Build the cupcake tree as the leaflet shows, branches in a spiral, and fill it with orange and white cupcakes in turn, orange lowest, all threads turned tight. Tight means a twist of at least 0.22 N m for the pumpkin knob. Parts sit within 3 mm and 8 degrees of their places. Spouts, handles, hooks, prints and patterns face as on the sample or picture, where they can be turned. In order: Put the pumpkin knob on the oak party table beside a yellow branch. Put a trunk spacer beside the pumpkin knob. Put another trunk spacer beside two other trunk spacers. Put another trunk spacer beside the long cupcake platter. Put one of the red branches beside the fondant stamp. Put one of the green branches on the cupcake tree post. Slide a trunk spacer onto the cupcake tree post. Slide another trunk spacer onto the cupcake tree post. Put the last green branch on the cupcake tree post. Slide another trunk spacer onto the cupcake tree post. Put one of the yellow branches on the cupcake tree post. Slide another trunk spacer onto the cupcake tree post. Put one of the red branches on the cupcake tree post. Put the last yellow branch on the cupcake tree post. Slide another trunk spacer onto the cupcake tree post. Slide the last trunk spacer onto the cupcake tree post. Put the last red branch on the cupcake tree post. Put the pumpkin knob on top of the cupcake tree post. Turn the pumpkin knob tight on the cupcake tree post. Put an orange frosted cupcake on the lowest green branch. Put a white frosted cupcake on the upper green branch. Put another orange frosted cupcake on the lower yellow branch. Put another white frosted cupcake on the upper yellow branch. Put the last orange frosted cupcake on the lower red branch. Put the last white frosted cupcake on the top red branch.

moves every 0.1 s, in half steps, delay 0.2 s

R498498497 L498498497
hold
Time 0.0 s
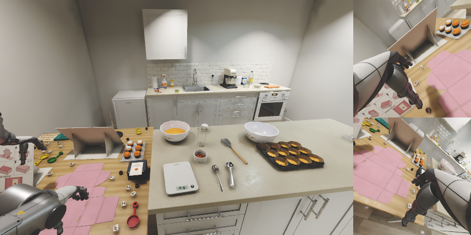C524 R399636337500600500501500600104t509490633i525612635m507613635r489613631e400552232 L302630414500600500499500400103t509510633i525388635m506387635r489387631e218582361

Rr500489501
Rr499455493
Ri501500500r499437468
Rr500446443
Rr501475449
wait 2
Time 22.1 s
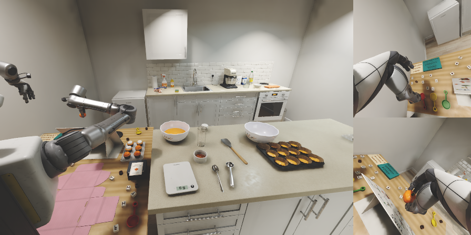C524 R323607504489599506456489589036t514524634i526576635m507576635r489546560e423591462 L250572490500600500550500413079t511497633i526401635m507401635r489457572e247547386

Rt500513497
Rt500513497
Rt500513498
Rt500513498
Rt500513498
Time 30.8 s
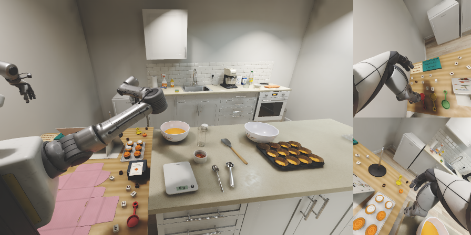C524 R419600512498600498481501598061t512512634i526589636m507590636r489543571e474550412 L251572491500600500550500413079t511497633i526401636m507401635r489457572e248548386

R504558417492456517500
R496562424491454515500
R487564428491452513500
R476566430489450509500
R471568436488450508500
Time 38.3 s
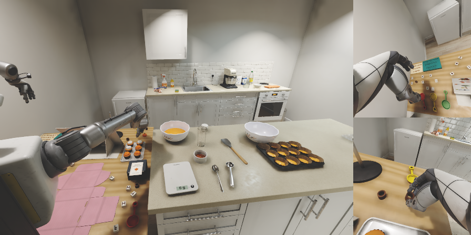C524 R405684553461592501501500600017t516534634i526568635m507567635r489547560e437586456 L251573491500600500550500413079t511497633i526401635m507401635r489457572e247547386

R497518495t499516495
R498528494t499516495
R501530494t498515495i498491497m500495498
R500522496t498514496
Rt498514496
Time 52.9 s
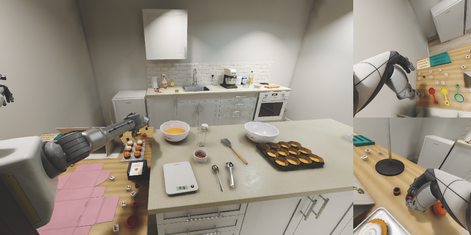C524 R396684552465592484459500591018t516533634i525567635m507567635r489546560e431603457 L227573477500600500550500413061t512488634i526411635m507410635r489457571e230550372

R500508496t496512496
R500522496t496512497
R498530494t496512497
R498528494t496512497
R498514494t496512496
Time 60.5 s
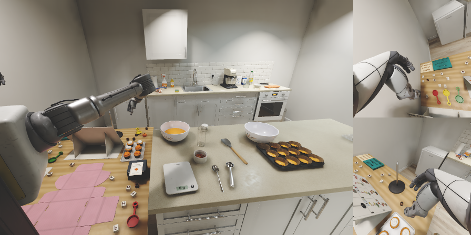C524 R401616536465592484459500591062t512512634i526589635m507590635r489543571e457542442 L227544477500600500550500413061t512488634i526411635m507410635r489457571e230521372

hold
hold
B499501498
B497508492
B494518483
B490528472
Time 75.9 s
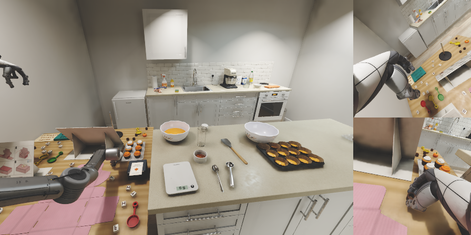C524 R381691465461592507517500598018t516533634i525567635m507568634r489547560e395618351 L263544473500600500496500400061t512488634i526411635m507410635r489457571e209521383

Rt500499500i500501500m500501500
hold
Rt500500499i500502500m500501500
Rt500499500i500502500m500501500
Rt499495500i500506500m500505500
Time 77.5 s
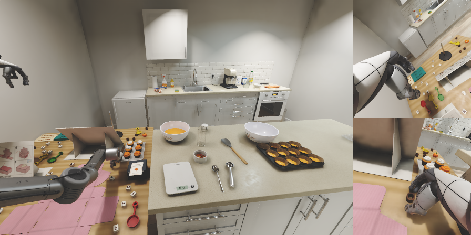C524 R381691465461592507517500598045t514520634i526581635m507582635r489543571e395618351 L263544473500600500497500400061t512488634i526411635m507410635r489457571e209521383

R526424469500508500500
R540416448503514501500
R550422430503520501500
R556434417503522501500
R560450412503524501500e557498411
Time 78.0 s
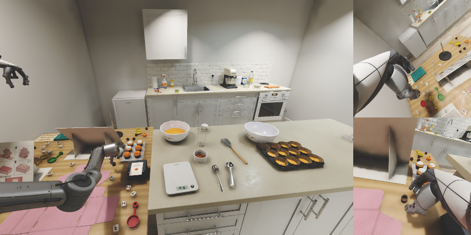C524 R385679461462592509522500598045t514520634i526581635m507582635r489543571e407617341 L263544473500600500496500400061t512488634i526411635m507410635r489457571e209520383

R561464406500526500500
R560474405500528500500
R561482402502530499500
R562490401502530499500
R564498400502530499500
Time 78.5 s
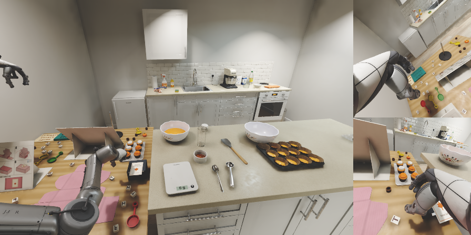C524 R403664435467592521546497588045t513520634i526581635m507582635r489543571e422618313 L263544473500600500496500400061t512488634i526411635m507410635r489457571e209520383

R562506401502530499500
R562512401502530499500
R561520402501528497500e492510410
R562526403501528497500e487510413
R560534405502526499500e478514417
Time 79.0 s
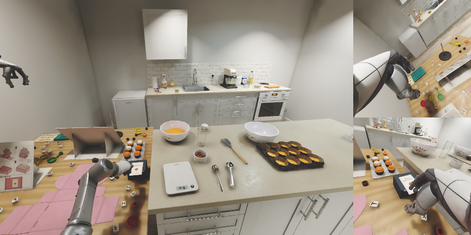C524 R420663409476592532570494572045t513520634i526581635m507582635r489543571e424622285 L263544473500600500496500400061t512488634i526411635m507410635r489457571e209521383

R560544405501524497500e471516421
R553546416501520497500
R542542433501516497500
R527530457499510498500
R511514481
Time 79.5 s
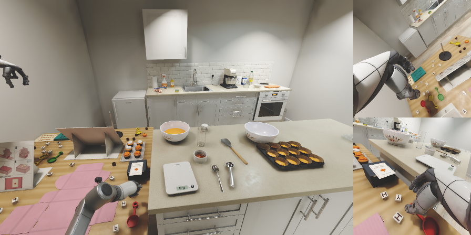C524 R437673384485592537584492554045t513520634i526581635m507582635r489543571e418625262 L263544473500600500497500400061t512488634i526411635m507410635r489457571e210521383

R501502494500502500500
hold
hold
R500512512t501504500i500498500m500497500
R502528522t500503499i500500501m500499500
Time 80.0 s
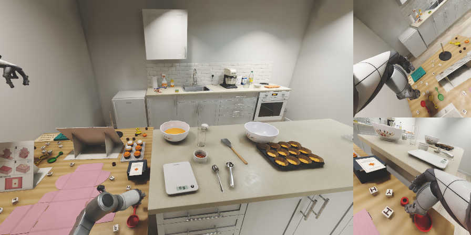C524 R441678378487592538586492550045t513520634i526581635m507582635r489543571e414626258 L263544473500600500497500400061t512488634i526411635m507410635r489457571e210521383

R503538519t501510499i500496500m500496500r500500499
R500542512t500502500i500498500m500499500r500500501
R498542504t500503500i500497500m500498500r501500500e483520518
R497538499t500509498i499494499m499494499r500501498e484518515
R498522497t500498500i500499500m500499500r500500501e488512510
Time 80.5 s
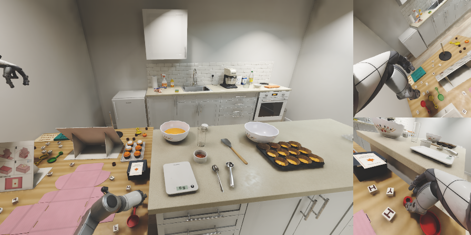C524 R442685382487592538586492550037t515526633i526579635m507579635r489543571e412631263 L263544473500600500497500400061t512488634i526411635m507410635r489457571e210521383

R499506498t499496501i500501500r500500501e495506508
Rm500503501e499502506
hold
Rt500500501i500499500m500499500
Rt501504500i500495500m500495500
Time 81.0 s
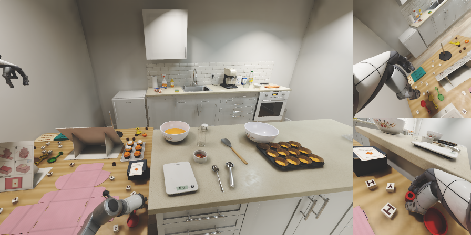C524 R442691383487592538586492550036t514525634i525577635m507577635r489544571e409633265 L263544473500600500497500400061t512488634i526411635m507410635r489457571e210521383

Rt501505500i500492500m500492500
R499498498t501506500i500496500m500495500
Ri500496500m500495500
Rt501504500i500496500m500496500
Rt500504499i500498500m500498500
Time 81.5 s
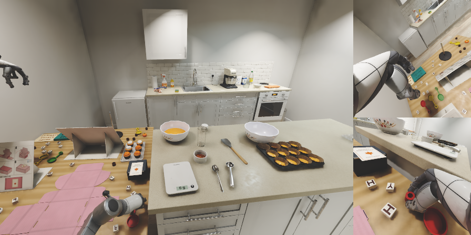C524 R442691383487592538586492550024t515530634i525571635m507571635r490544571e409633265 L263544473500600500497500400061t512488634i526411635m507410635r489457571e210521383

Rt501513496i499495498m500495497r500500497
Rt502521493i499491497m500492496
Rt502520493r500500497
Rt502520493i498488497m499491497r500500497
Rt501520493r500500497
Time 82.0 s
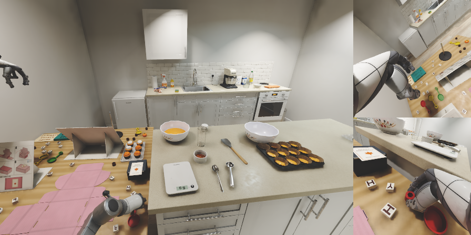C524 R442691383487592538586492550019t516534634i526570635m507568634r490544569e409633265 L263544473500600500496500400061t512488634i526411635m507410635r489457571e210521383

Rt501519494i498487496m499490496r500500497
R497492499t501519494r500500497
R492462503500498500500t501519493r500501497
R485430510501494502500t501519493r500501497
R468414525502486503500t501519494i498489497m500492497r500501497e552454512
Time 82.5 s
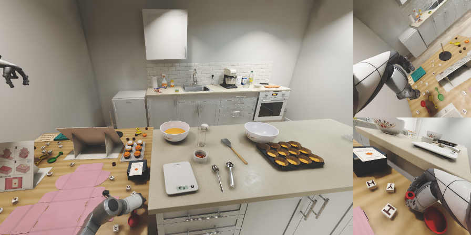C524 R441690383487592538586492550018t516534634i526570635m506568635r490544564e409633265 L263544473500600500496500400061t512488634i526411635m507410635r489457571e210521383

R454410539500478504500t501519494
R441414549500472507500t501519494i498488497r499501498
R435422554501470509500t501519494i498488496m500491496r499502499
R432424558501470509500t501518494
R432424558501472509500t500517495m500492497
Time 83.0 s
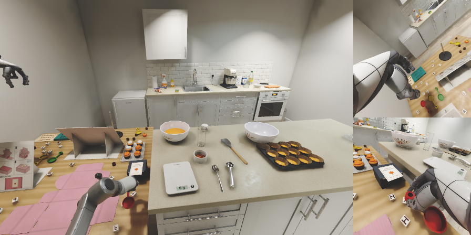C524 R430668393477591535576494564018t516534634i526570636m506568635r489545560e422621268 L263544473500600500497500400061t512488634i526411635m507410635r489457571e210521383

R434422556500474507500t500517495i498490497m500493497
R433422555500474507500t500518495
R433418555501474509500t500518494e530450576
R434418552500476507500t500518494e524450578
R431416551502480506500t500517494e515458578
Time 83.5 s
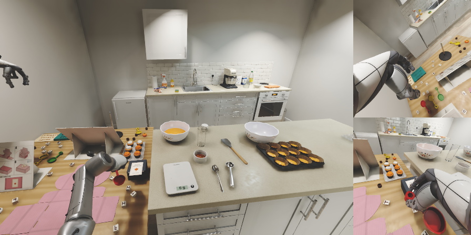C524 R412648409462588528558499582019t516533634i525569635m507567635r489547560e433609284 L263544473500600500497500400061t512488634i526411635m507410635r489457571e210521383

R430416550502482506500t500517495i499490497e506466579
R429418548500482504500t500516495
R425418546500484504500t500517495
R421422543500486504500t500517495
R417424541501486502500t500517495
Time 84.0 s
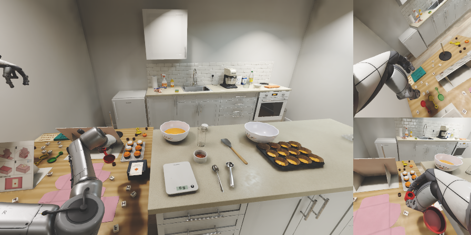C524 R395628422454586521543501590019t516533634i526569635m507567635r489547560e437598304 L263544473500600500497500400061t512488634i526411635m507410635r489457571e209521383

R415426538503488501500t500517495
R411428536502492499500t500517495
R407432533502494496500t500517495
R406432532502494496500t500517495
R405432530504494495500t500517495
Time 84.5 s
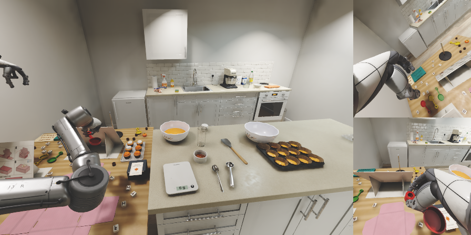C524 R370606435451586516532501595019t516533634i526569635m507567635r489547560e431594327 L263544473500600500497500400061t512488634i526411635m507410635r489457571e209521383

R406432527503496493500t500516495
R406430524505498492500t500516495
R405428523505500490500t500516495
R405426523504502488500t500517495
R409430521504502488500t500517495
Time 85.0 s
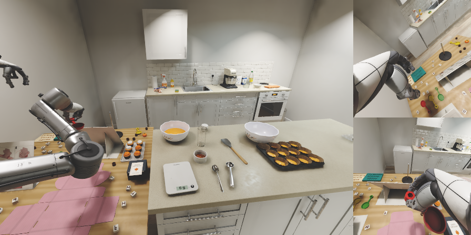C524 R344588444456588517529496596019t516533634i526569635m507567635r489547560e417588352 L263544473500600500497500400061t512488634i526411635m507410635r489457571e209520383

R419446518503500491500t500517495
R437466517503500493500t500517495e444466546
R465484508t500516495
Rt499516495
R502498496t499516495
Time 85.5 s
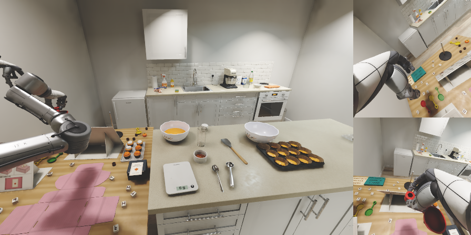C524 R324574450465592519529491595019t516533634i526569635m507567635r489547560e399577371 L262544473500600500497500400061t512488634i526411635m507410635r489457571e209520383

Rt499516495
Rt499517495
Rt499517495
R499500498t499517495
Rt499516495
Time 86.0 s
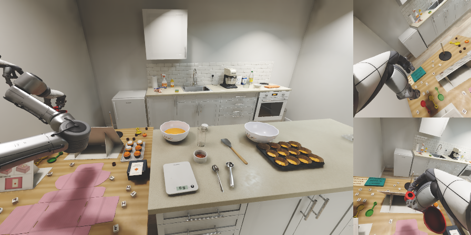C524 R323574450464591519529491595019t516533634i526569635m507567635r489547560e398576372 L263544473500600500497500400061t512488634i526411635m507410635r489457571e209520383

R501500497499500498500t499516495
Rt499516495m500494497
Rt499516495
Rt499516495
Rt499517495i498490497 B499498502
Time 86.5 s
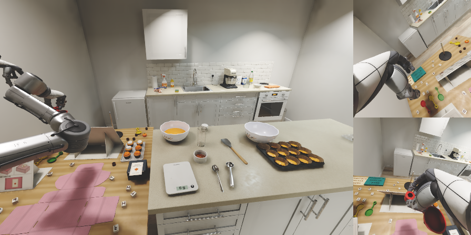C524 R324575451465592519529492595019t516533634i526569635m507567635r489547560e398576372 L263544473500600500496500400061t512488634i526411635m507410635r489457571e209520383

Rt499517495i498489497 B496491506
Rt499517494m500493497 B491481512
Rt499517494 B486471518
Rt499517495 B483462524
Rt499517495 B480455529
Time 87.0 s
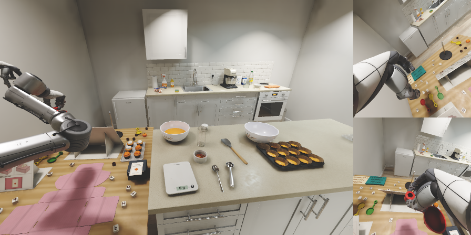C524 R323575449465592518526492596019t516533634i526569635m507567635r489547560e400576372 L261545470500600499499499400061t512488634i526411635m507410635r489457571e211520379

Rt499518494i498489496 B477449532
Rt499518494 B475444535
Rt499518494 B474441538
Rt499518494 B474440539
Rt500520494m499492497 B474441538
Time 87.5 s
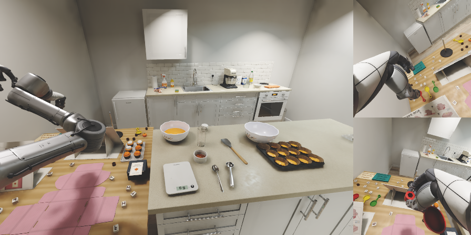C524 R329575440463592514516491598019t516533634i526569635m507567635r489547560e413576373 L266544454500600500510500400061t512488634i526411635m507410635r489457571e225520358

Rt500520494i498488497 B475443536
Rt500520494 B476447534
Rt499520493i498488496 B478452531
Rt499518494 B481459526
Rt499516495i498489496m500494497 B485467521
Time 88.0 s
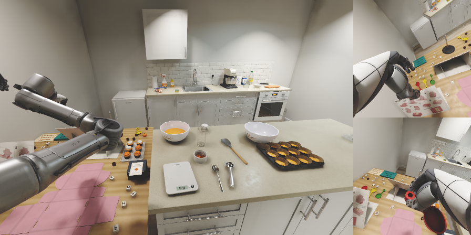C524 R338575429461592508501491600018t516533634i526569636m506567635r489547560e429576375 L273544433500600500525500403061t512488634i526411635m507410635r489457571e245520334

Rt499516495i498490497 B489476516
Rt499516495 B494486509
Rt499517495i499490497
Rt499517495
Rt499517495
